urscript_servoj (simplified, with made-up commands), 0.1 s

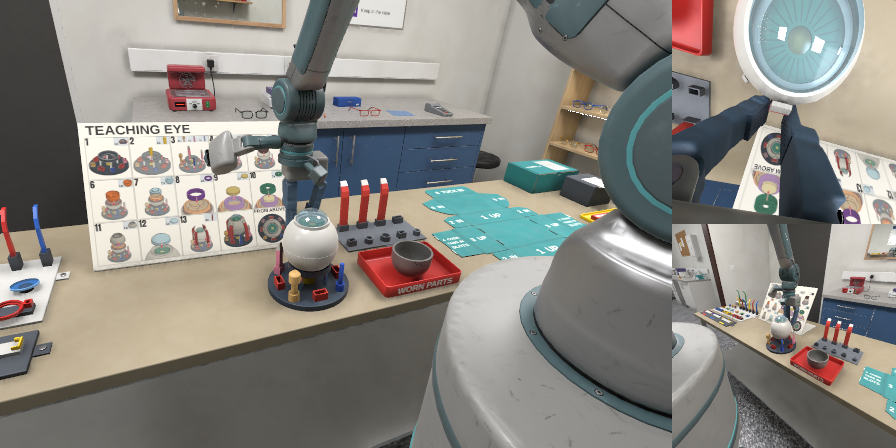R joints -10 52 96 0 32 10, 598 98 109, -1 0 -100, 2 100 0, 19. Torso joints 370. Base. Camera -77 342 481, 79 -40 -46, -41 -91 8
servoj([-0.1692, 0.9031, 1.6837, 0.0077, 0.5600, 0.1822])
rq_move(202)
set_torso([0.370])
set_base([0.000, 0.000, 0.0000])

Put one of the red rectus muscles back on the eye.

servoj([-0.1685, 0.9119, 1.6805, 0.0069, 0.5555, 0.1821])
rq_move(171)
